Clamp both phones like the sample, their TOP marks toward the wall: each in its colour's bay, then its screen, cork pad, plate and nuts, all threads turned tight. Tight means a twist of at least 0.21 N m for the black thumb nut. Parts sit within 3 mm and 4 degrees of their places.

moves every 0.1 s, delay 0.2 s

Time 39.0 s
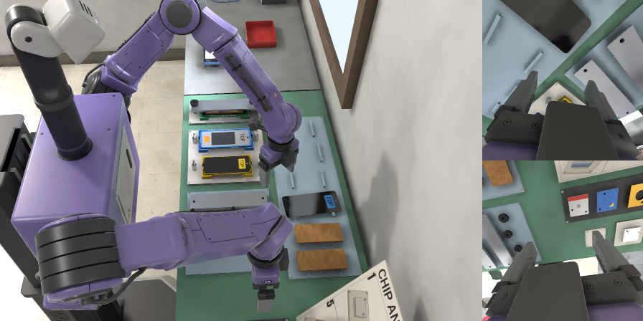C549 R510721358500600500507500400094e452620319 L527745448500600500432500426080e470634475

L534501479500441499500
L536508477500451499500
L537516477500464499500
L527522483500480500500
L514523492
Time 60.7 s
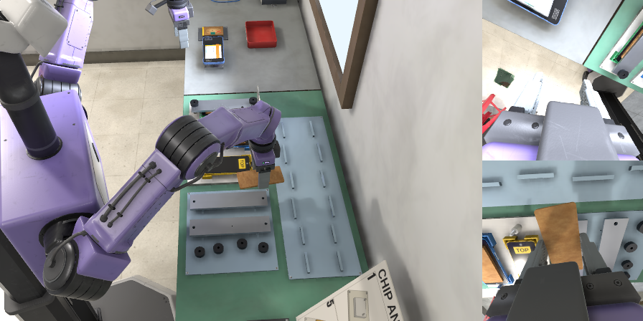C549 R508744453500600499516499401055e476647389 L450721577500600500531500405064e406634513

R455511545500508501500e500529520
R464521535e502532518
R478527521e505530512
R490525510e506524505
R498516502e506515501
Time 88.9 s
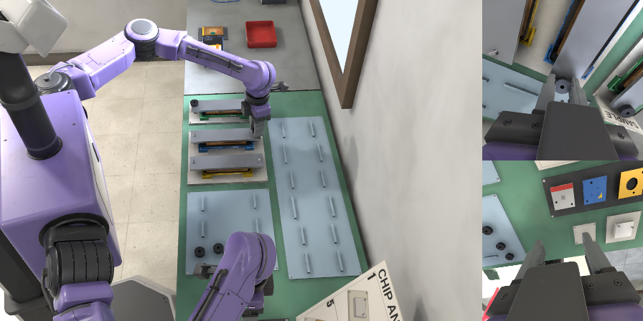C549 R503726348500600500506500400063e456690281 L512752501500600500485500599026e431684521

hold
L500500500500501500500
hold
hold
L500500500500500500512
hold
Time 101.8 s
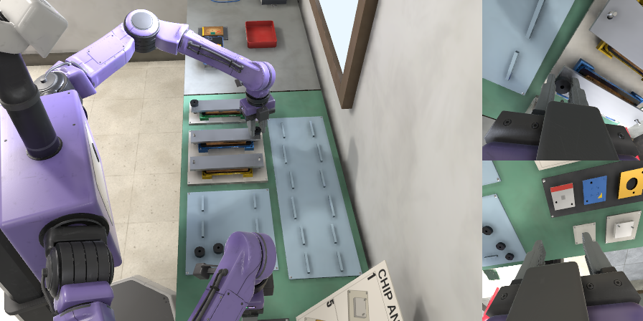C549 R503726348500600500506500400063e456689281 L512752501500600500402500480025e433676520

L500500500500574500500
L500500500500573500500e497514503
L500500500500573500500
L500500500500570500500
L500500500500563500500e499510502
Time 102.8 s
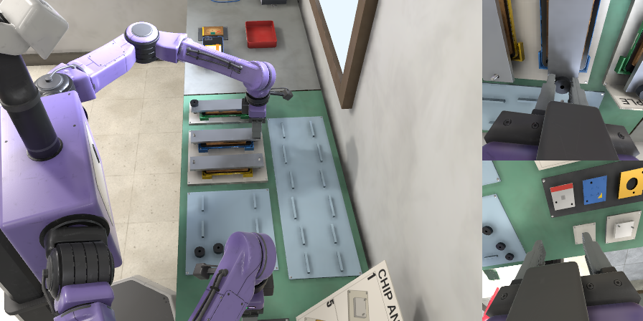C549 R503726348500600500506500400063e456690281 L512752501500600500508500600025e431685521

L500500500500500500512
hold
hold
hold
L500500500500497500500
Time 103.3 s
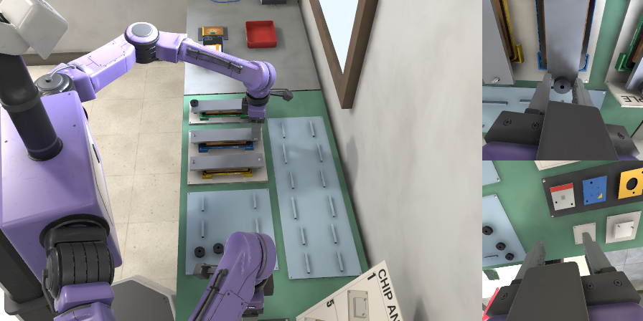C549 R503726348500600500506500400063e456690281 L512752501500600500509500600037e431685521

L500500500500482500500
L500500500500465500500e500496501
L500500500500446500500
L499500500500436500500
L500500500500429500500e500489499
L500499500500427500500
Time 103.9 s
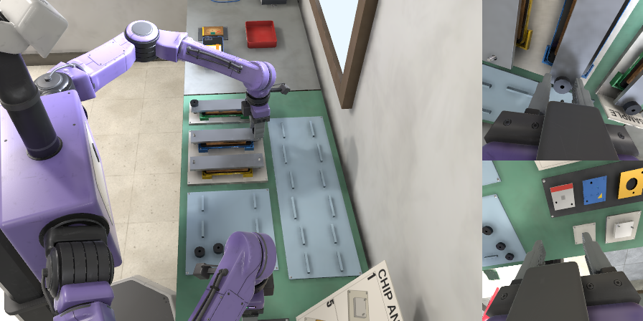C549 R503726348500600500506500400063e456689281 L512752501500600500456500590037e432682521

L500500500500427500500
L500500500500427500500e502487497
L500500500500427500500
L500500500500426500500e503488496
L500499500500427500500
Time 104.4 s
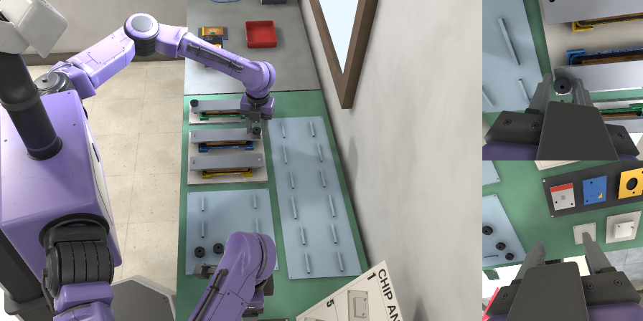C549 R503726348500600500506500400063e456690281 L512752500500600500400500502037e432677520

L499499500500427500500e504487495
L499500500500427500500
L500500500500426500500e504486493
L500500500500427500500
L500499500499427500500e505486492
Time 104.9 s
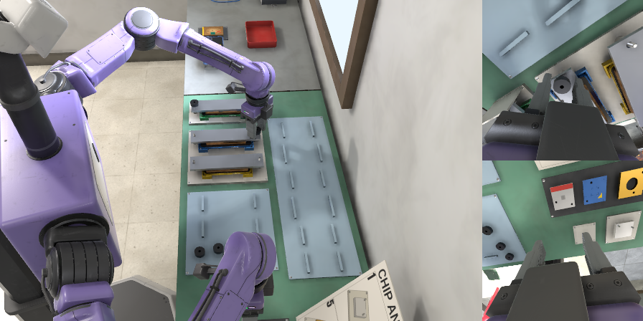C549 R503726348500600500506500400063e456690281 L511752501500600500454501411037e434670518

L500500500499427500500
L500500500499426500500e504486491
L500499501500427500500
L500499500500427500500e505485489
L500500500500427500500
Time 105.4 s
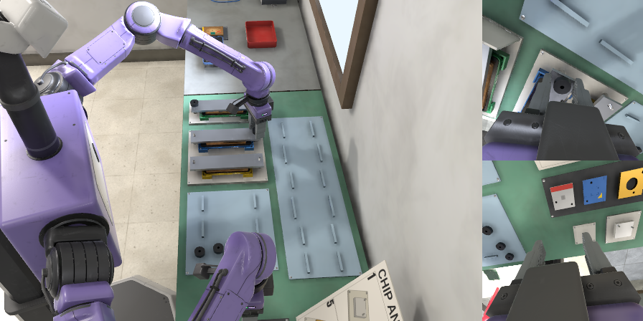C549 R503726348500600500506500400063e456690281 L512752501500600500558500419037e436663514

L500500500500427500500e506485486
L500500500500427500500
L499500500500428500500e506485484
L499499500500434500500
L500499500500444500500
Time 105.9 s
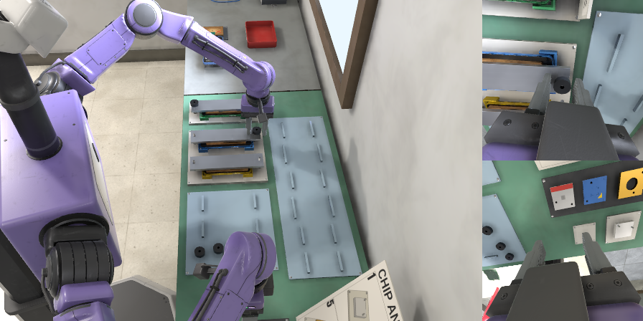C549 R503726348500600500506500400063e456689281 L512752501500600500599500515037e439656507

L500500500500462500500
L500500500500479500480
hold
hold
hold
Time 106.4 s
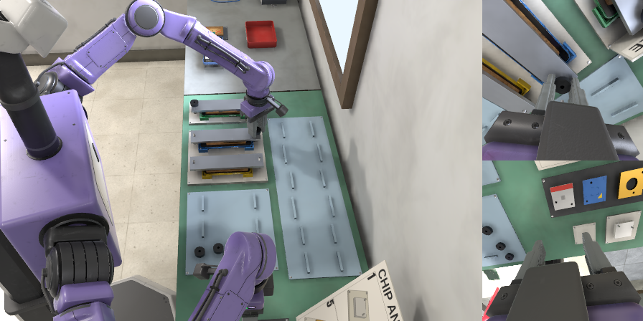C549 R503726348500600500506500400063e456689281 L512752501500600500576500565026e440653502

L500500500500503500500
L500500500500518500500e497506508
L500500500500535500500
L500500500500554500500
L500500500500565500500e493514518
L500500500500571500500
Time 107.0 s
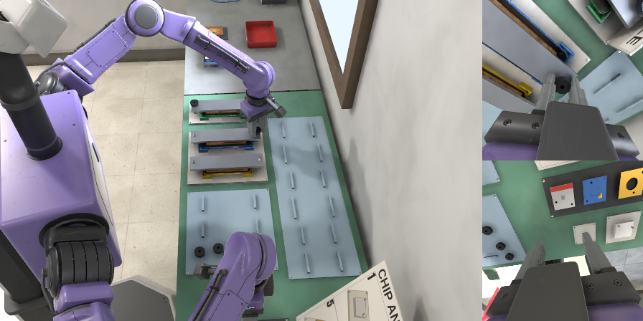C549 R503726348500600500506500400063e456690281 L512752501500600500590500544026e439655505

L500500500499573500500
L500500500499574500500e494518516
L500500500500574500500
L500500500500574500500e493519515
L500500500500573500500
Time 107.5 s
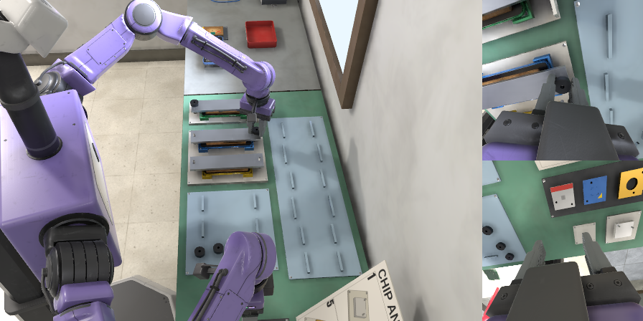C549 R503726348500600500506500400063e456690281 L512752501500600500582500442026e436662512

L500500500500573500500e495517511
L500500500500573500500
L500500500500574500500e495517509
L500500500500574500500
L500500500500574500500e497517507
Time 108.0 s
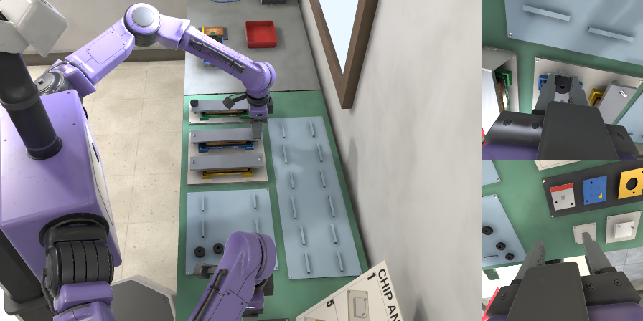C549 R503726348500600500506500400063e456689281 L512752501500600500485500401026e434669517

L500500500500574500500
L500500500500573500500e496516506
L500500500500573500500
L500500500500574500500
L500500500500574500500e499514503
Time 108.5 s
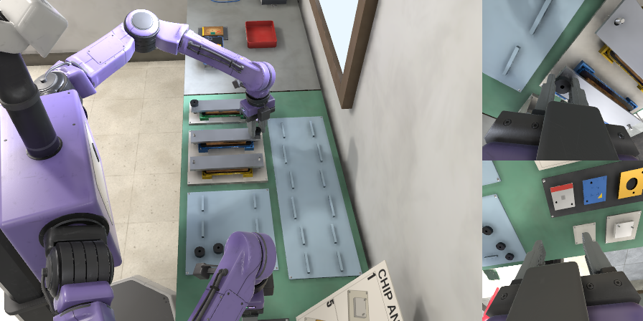C549 R503726348500600500506500400063e456690281 L512752501500600500405500469026e433676520

L500500500500574500500
L500500500500573500500e498515503
L500500500500574500500
L500500500500572500500e498514503
L500500500500566500500
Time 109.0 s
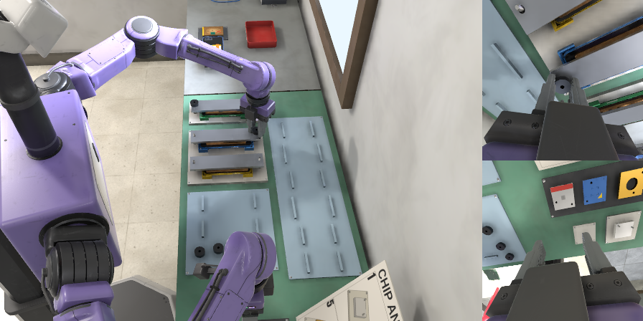C549 R503726348500600500506500400063e456689281 L512752501500600500430500571026e432681521

L500500500500556500500
L500500500500537500500
hold
hold
L500500500500501500500
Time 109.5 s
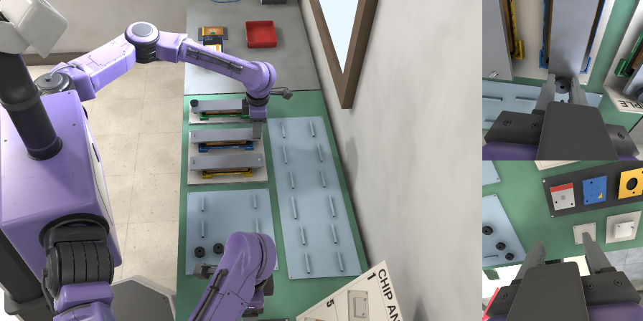C549 R503726348500600500506500400063e456690281 L512752501500600500506500600026e431685521

hold
hold
L500500500500500500512
hold
hold
hold
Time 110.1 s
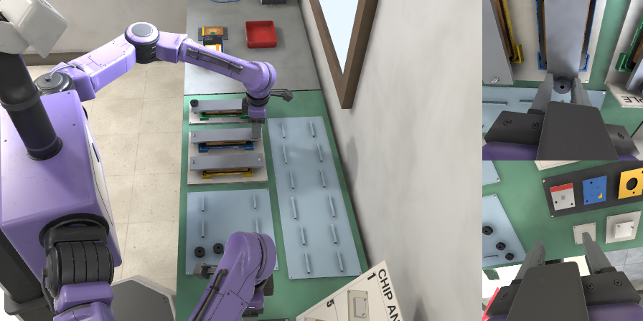C549 R503726348500600500506500400063e456690281 L512752501500600500509500600038e431685521

L499500500500497500500
L499500500500484500500e498499501
L500500500500467500500
L500499500500450500500e499494500
L500499500500440500500
L500499500500434500500
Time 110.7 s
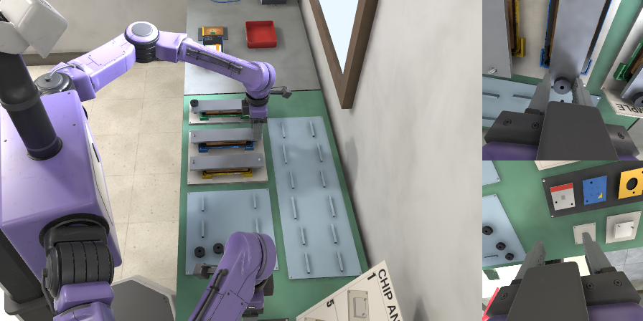C549 R503726348500600500506500400063e456690281 L512753501500600500477500597038e432683521

L500500500500432500500e502489498
L500500500500432500500
L500500500500432500500e502492498
L500500500500432500500
L500499500500432500500
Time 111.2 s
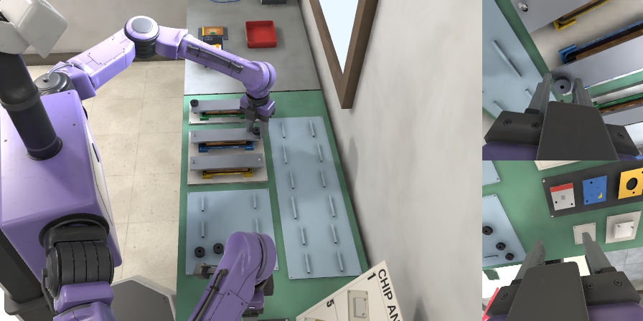C549 R503726348500600500506500400063e456690281 L512753501500600500405500533038e432679520

L500500500500432500500e502486496
L500499500500432500500
L500500500500432500500e502489496
L500500500500432500500
L499500500500432500500
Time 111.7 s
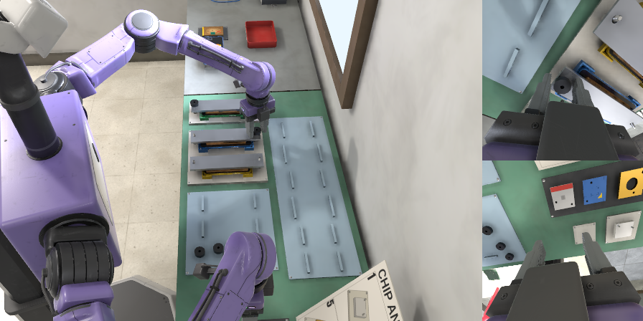C549 R503726348500600500506500400063e456689281 L512752501500600500423500436038e433673519

L500499500500432500500e504486493
L499500500500431500500
L500500500499431500500
L500500500500432500500e504486491
L500499501500432500500
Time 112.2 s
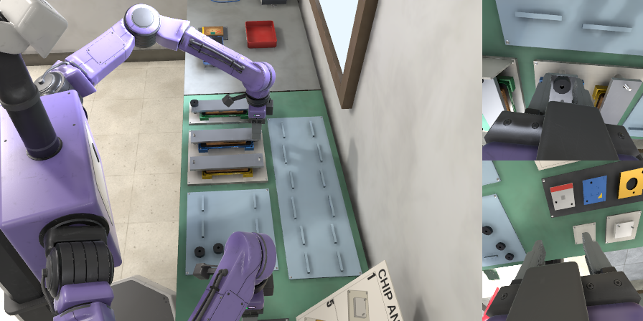C549 R503726348500600500506500400063e456690281 L512753500500600500515500401038e435667516

L500500500500432500500
L500499500500433500500e505486489
L500500500500439500500
L499500500500448500500
L500500501500465500500
